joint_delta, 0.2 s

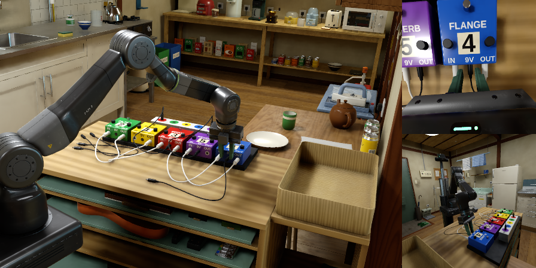R joints 16 61 50 9 57 -36, 742 -231 61, 25 7 -97, 26 -96 0, 25. Torso joints 449. Base. Camera -536 -970 720, 77 52 -37, 57 -82 5

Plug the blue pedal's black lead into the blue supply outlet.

R508454529538520394500 B500500500
